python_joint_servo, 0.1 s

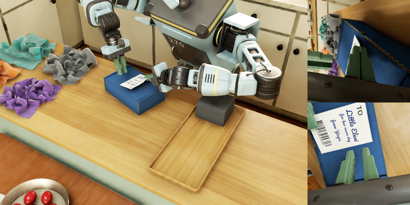R joints 146 27 -99 100 114 -69 -14, 499 -25 117, 6 33 -94, 99 -10 3, 14. L joints 129 55 -98 121 138 -37 -145, 432 62 90, -7 -88 -48, 4 47 -88, 0. Torso joints 336. Base. Camera 1298 907 987, -55 -52 -65, -68 73 -1
right.servo_j([2.546, 0.471, -1.725, 1.749, 1.997, -1.209, -0.246])
right.gripper.move(0.014)
left.servo_j([2.252, 0.964, -1.715, 2.105, 2.409, -0.647, -2.525])
left.gripper.move(0.000)
torso.move(0.336)
base.move(0.000, 0.000, 0.000)

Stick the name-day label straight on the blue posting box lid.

right.servo_j([2.493, 0.378, -1.733, 1.670, 1.954, -1.174, -0.236])
left.servo_j([2.253, 0.964, -1.715, 2.106, 2.409, -0.647, -2.524])
